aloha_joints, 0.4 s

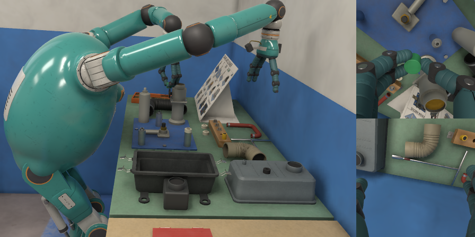R joints 132 70 -89 59 107 -106 -73, 589 -363 301, 0 0 -100, 0 100 0, 126, tips 0 -75 146, 12 74 147, -12 74 147. L joints 136 44 -80 109 -65 86 -151, 372 -16 216, 1 1 -100, -42 91 1, 10, tips 0 13 144, 12 -12 145, -12 -16 146. Torso joints 407. Base. Camera -125 -1424 572, 35 88 -32, 94 -34 7
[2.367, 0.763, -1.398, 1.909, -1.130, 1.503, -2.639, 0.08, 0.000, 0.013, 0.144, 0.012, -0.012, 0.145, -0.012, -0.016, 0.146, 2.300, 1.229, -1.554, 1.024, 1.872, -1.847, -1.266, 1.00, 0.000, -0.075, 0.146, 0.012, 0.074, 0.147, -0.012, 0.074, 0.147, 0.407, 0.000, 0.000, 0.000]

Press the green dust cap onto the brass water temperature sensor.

[2.251, 0.588, -1.487, 1.959, -1.322, 1.353, -2.629, 0.00, 0.000, -0.006, 0.135, 0.012, 0.001, 0.140, -0.012, 0.003, 0.138, 2.298, 1.231, -1.554, 1.027, 1.873, -1.845, -1.265, 1.00, 0.000, -0.075, 0.146, 0.012, 0.074, 0.147, -0.012, 0.074, 0.147, 0.408, 0.000, 0.000, 0.000]
